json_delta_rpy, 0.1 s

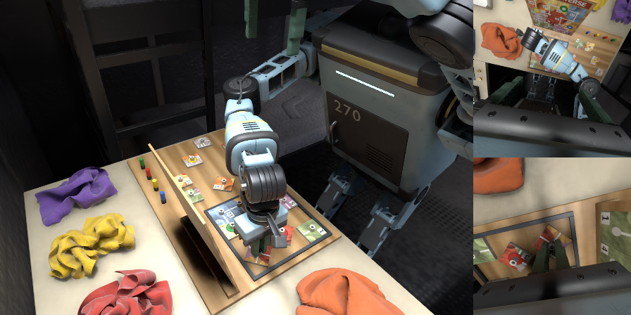R 504 82 36, 0 0 -100, 100 -1 0, 13. L 432 -19 479, 0 0 -100, 0 -100 0, 110. Base. Camera 786 416 637, -43 -67 -61, -84 54 1

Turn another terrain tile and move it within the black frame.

{"right": {"position": {"x": -0.1, "y": 0.2, "z": 7.1}, "grip": 0.06}}
